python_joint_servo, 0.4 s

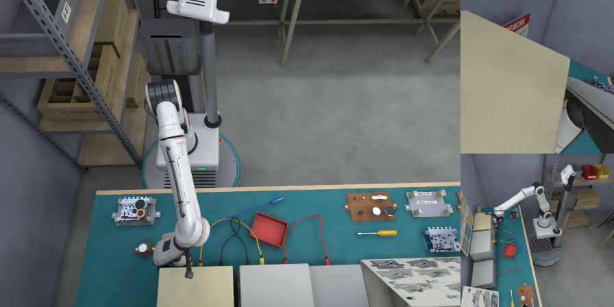R joints -14 14 102 -49 72 103, 640 53 28, 23 24 -94, 2 -97 -24, 0, tips 22 52 154, 29 78 157, 9 64 89, -15 61 79, -32 60 72. Torso joints 304. Base. Camera 731 222 1164, -44 1 -90, 1 100 1
arm.servo_j([-0.242, 0.251, 1.776, -0.863, 1.254, 1.794])
arm.gripper.move(0.000)
arm.move_thumb(0.022, 0.052, 0.154)
arm.move_index(0.029, 0.078, 0.157)
arm.move_middle(0.009, 0.064, 0.089)
arm.move_ring(-0.015, 0.061, 0.079)
arm.move_little(-0.032, 0.060, 0.072)
torso.move(0.304)
base.move(0.000, 0.000, 0.000)

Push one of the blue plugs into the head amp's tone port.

arm.servo_j([-0.244, 0.228, 1.799, -0.863, 1.245, 1.791])
arm.gripper.move(0.001)
arm.move_thumb(0.022, 0.050, 0.154)
arm.move_index(0.028, 0.080, 0.157)
arm.move_little(-0.032, 0.060, 0.073)
